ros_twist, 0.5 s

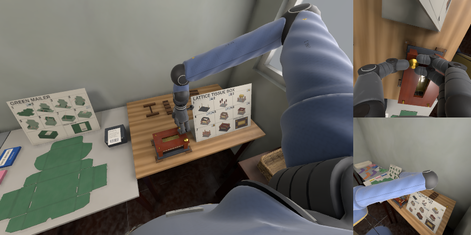R 592 -214 926, -1 0 -100, -99 -14 1, 13, tips 0 -18 157, 15 18 160, -15 16 160. Base. Head -19 48. Camera 131 -32 1579, 63 -22 -75, -33 -94 0

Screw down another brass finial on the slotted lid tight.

twist: {linear: {x: 0.000, y: -0.002, z: 0.000}, angular: {x: 0.00, y: 0.00, z: -1.13}}
gripper: {position: 0.000}
thumb: {thumb_x: 0.000, thumb_y: 0.000, thumb_z: 0.000}
index: {index_x: 0.000, index_y: 0.000, index_z: 0.000}
middle: {middle_x: 0.000, middle_y: 0.000, middle_z: 0.000}
cmd_vel: {linear: {x: 0.000, y: 0.000}, angular: {z: 0.000}}
head: {pan: 0.00, tilt: 0.00}
